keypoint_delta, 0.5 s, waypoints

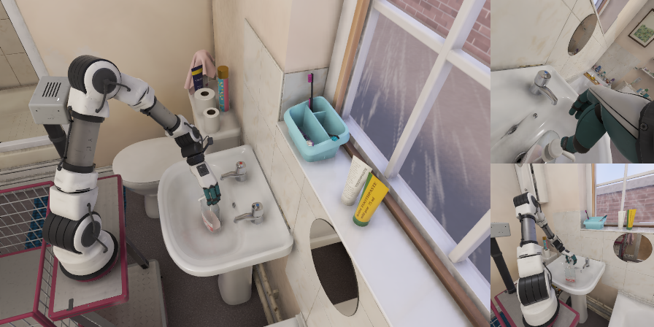R -110 970 775, 5 99 -9, 52 -11 -85, 45, tips 15 17 124, 21 77 125, 4 77 125, -12 78 122. Camera 1858, 1 72 70, 100 -1 0

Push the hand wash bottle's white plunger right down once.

R500512500498500505502499496t500500500i500500500m500500500r500500500
